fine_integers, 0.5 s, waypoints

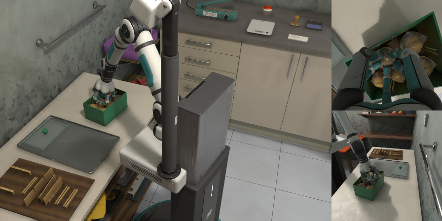R 612 -151 92, 29 6 -95, -94 -17 -30, 30, tips 0 -23 146, 22 -7 146, 14 19 145, -13 18 146, -22 -7 146. Base. Camera -548 920 1223, 45 -65 -62, -82 -57 0
61197,-15127,9212,-22209,18513,-2792,2982,0,-2254,14574,2177,-710,14567,1378,1906,14535,-1323,1842,14559,-2192,-736,14554,0,0,0

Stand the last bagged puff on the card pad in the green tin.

61704,-15550,9268,-22734,18057,-3251,2513,0,-2110,14556,1826,-595,14531,1244,1652,14497,-1178,1579,14522,-1837,-621,14516,-6,-13,1
